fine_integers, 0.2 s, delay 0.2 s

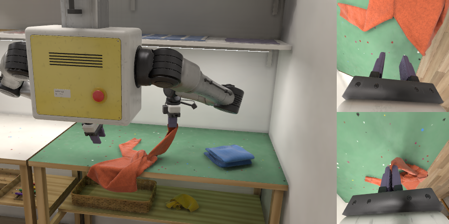R 527 -202 936, 1 0 -100, -95 -32 -1, 3. L 394 118 891, 35 -17 -92, -92 11 -37, 37. Base. Camera -984 -388 1456, 95 13 -29, 14 -99 3
52749,-20185,93563,-25513,18237,-86,332,39443,11760,89072,-19236,22201,-5501,3698,0,0,0

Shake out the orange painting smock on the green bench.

51937,-21565,94080,-25731,18073,-47,0,47301,9363,88951,-19458,23244,-3344,4274,0,19,0
